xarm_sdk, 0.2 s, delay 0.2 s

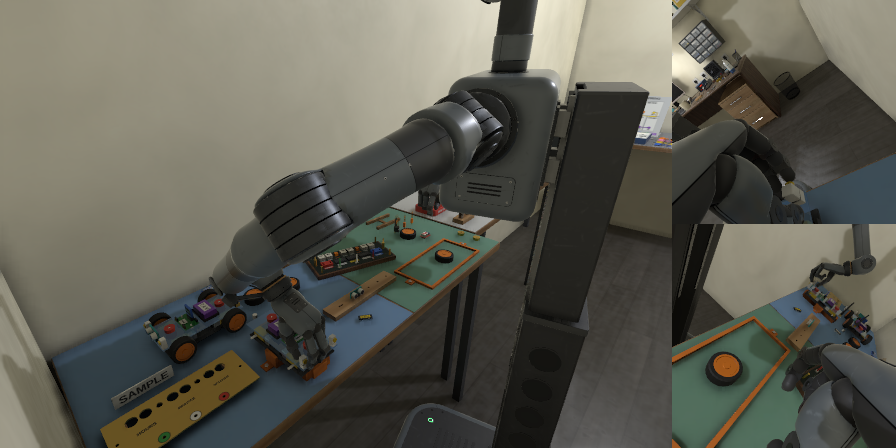R 267 -369 121, 0 1 -100, 12 99 1, 31, tips 17 14 109, 27 79 110, 6 44 75, -13 40 67. L 315 356 75, -7 1 -100, 100 -5 -7, 22, tips 17 -27 123, 25 -67 125, 6 -66 124, -13 -41 64. Base. Camera -37 802 632, 46 -78 -42, -87 -49 -4
right.set_servo_cartesian([267.1, -368.9, 121.4, 179.7, -0.3, 173.3])
right.set_gripper_position(278)
right.move_thumb(17.1, 13.7, 109.2)
right.move_index(26.9, 79.1, 110.1)
right.move_middle(5.6, 44.0, 74.8)
right.move_ring(-13.1, 40.2, 66.7)
left.set_servo_cartesian([314.6, 355.7, 74.8, -176.2, -0.4, 86.8])
left.set_gripper_position(197)
left.move_thumb(17.1, -27.5, 123.5)
left.move_index(25.3, -66.9, 124.9)
left.move_middle(5.6, -65.5, 123.9)
left.move_ring(-13.2, -40.5, 64.0)
base.move(0.0, 0.0, 0.0)

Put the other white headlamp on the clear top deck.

right.set_servo_cartesian([266.9, -369.1, 121.4, 179.7, -0.3, 173.3])
right.move_thumb(17.0, 13.2, 109.2)
right.move_index(27.0, 79.3, 110.9)
right.move_middle(5.6, 44.0, 74.9)
right.move_ring(-13.2, 40.2, 66.7)
left.set_servo_cartesian([295.9, 357.9, 91.8, -179.9, 0.0, 86.8])
left.set_gripper_position(203)
left.move_thumb(17.3, -27.2, 124.0)
left.move_index(24.9, -66.4, 124.8)
left.move_middle(5.6, -66.2, 124.5)
left.move_ring(-13.3, -40.3, 65.9)
